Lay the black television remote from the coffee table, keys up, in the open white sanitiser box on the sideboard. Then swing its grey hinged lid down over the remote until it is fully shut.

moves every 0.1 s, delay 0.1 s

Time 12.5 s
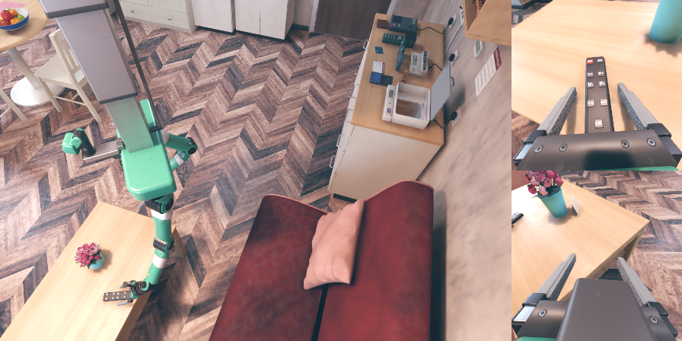C555 R325931487433560456457517589080e409860542 L322954355421561493491500600080e392878401

L500500500500500500460
L500500500500500500460
L500500500500500500460
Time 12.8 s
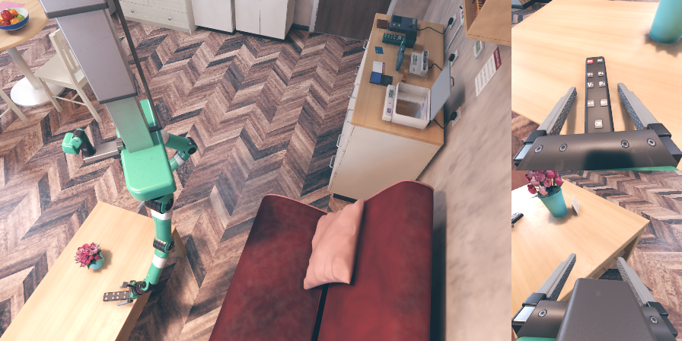C555 R325931487433560456457517589080e409860542 L321954355421561493491500600080e392878401

hold
L500500500500500500460
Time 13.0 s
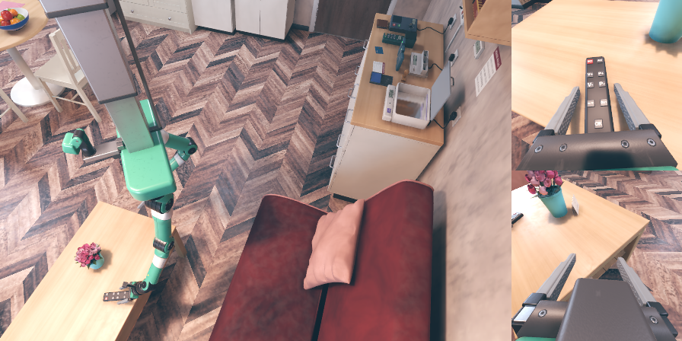C555 R325931487433560456457517589080e409860542 L321954355421561493491500600059e392878401

L500500500500500500460
L500500500500500500490
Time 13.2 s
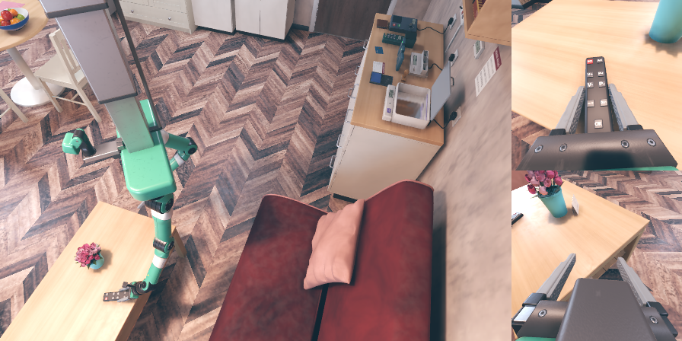C555 R325931487433560456457517589080e409860542 L321954355421561493491500600045e392878401

L500500500500500500490
L500498500500500500490
L500486500
L500470499500501500500
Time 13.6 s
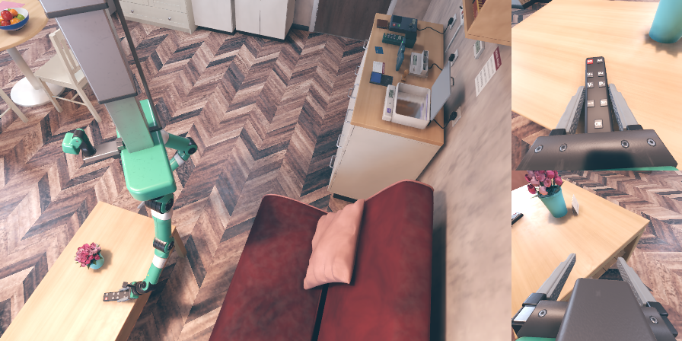C555 R325931487433560456457517589080e409860542 L321954355421561493491500600045e392878401

L500451494500502500500
L501437489500504500500
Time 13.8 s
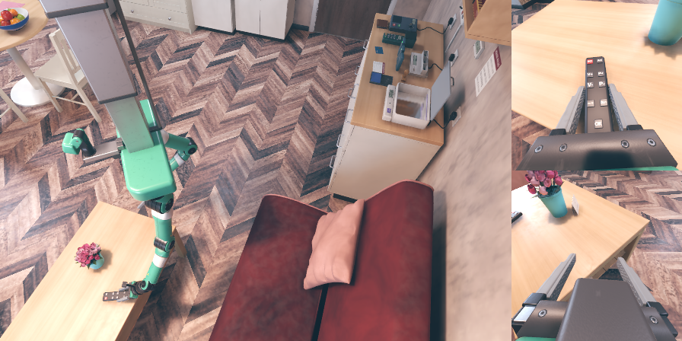C555 R325931487433560456457517589080e409860542 L321952355421561493491500600045e393879403

L501426481500506500500
L501421475500508501500
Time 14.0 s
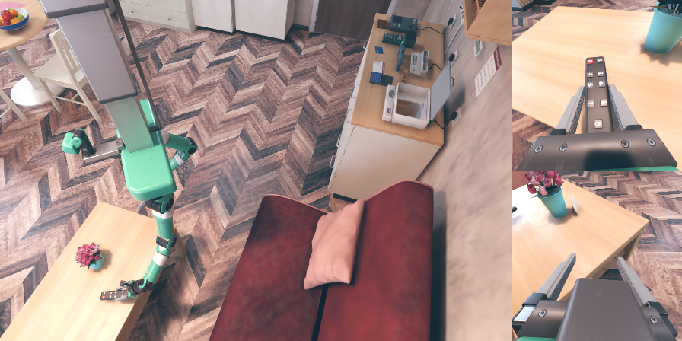C555 R325931487433560456457517589080e409860542 L321943354421561494493500600045e395880407

L501418471500509501500
L501417470500510501500
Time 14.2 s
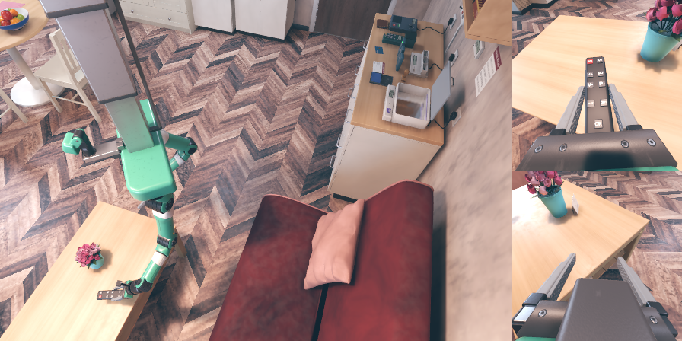C555 R325931487433560456457517589080e409860542 L322932351421561497496500600045e395880406

L502416470500510500500
L502416470500510500500
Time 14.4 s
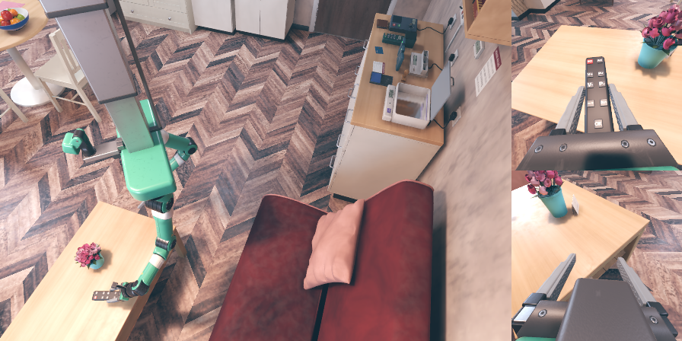C555 R325931487433560456457517589080e409860542 L322920347420561501501500600045e394878401

L502416469500510500500
L501418470500510500500
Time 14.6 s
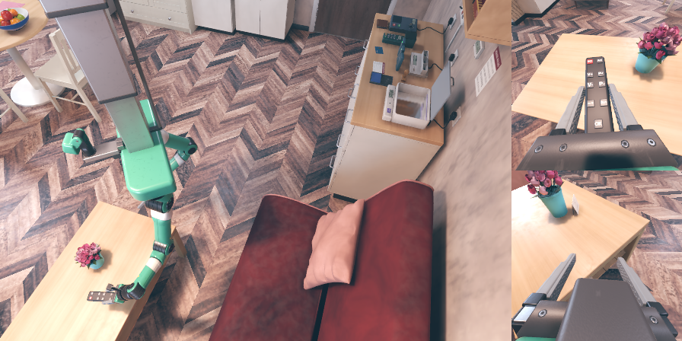C555 R325931487433560456457517589080e409860542 L322907342421561505506500600045e392876395

L501428474500509501500
L501442479500507500500
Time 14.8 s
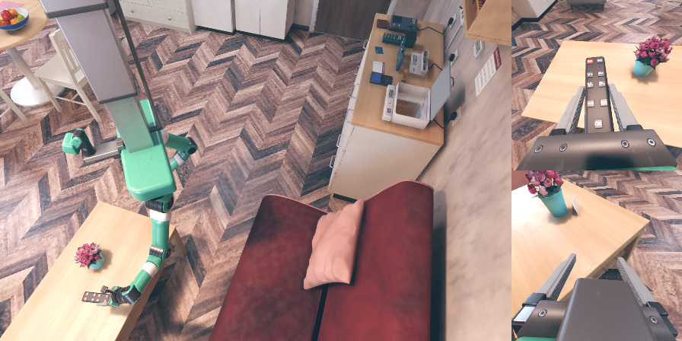C555 R325931487433560456457517589080e409860542 L322895338421561509511500599045e390872386

L501462487
hold
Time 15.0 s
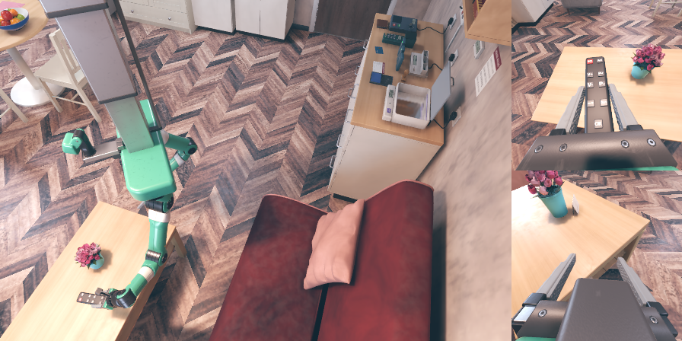C555 R325931486433560456457517589080e409860542 L322883333422561513516500599045e388866377

hold
hold
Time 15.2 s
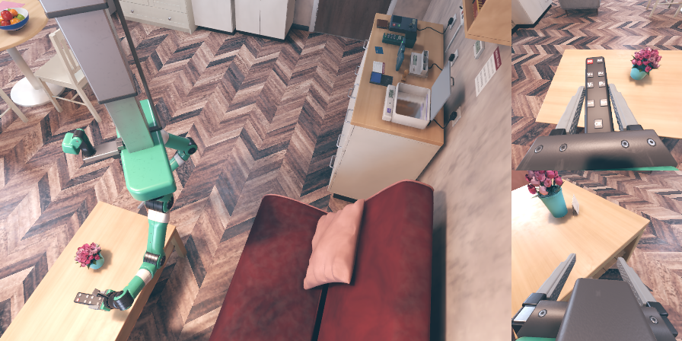C555 R325931486433560456457517589080e409860542 L323880332422561514517500599045e388866376

hold
hold
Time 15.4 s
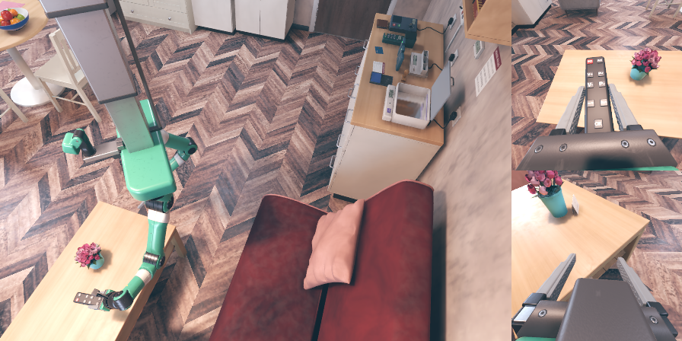C555 R325931487433560456457517589080e409860542 L323880332422561514517500599045e388865375

R500499500 L500499500
R500496500e500496500 L500496500e500496500
R500491500e500491500 L500491500e500491500
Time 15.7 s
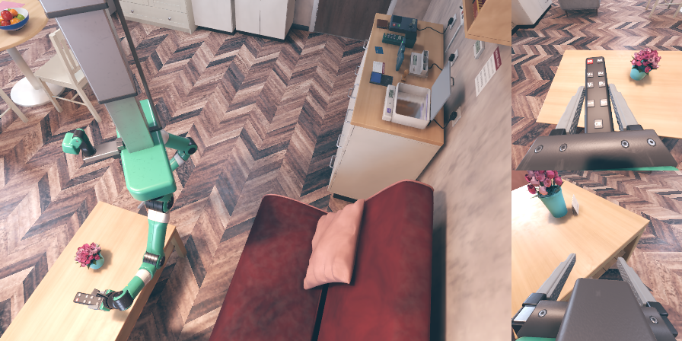C555 R325931487433560456457517589080e409860542 L323880332422561514517500599045e388865375

R500485500e500485499 L500485500e500485500
R500480500e500479499 L500479500e500479500
